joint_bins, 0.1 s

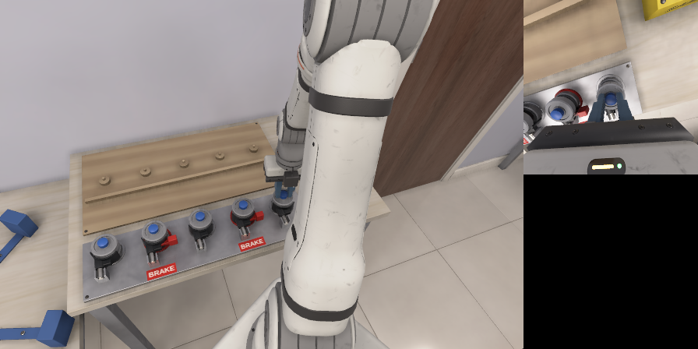R joints 49 19 134 -1 27 -7, 302 -276 951, -1 0 -100, -65 -76 1, 21. Torso joints 552. Base. Camera 50 155 1594, 39 -52 -76, -74 -66 6

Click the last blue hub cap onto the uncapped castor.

128 128 128 128 129 128 23 128 128 128 128
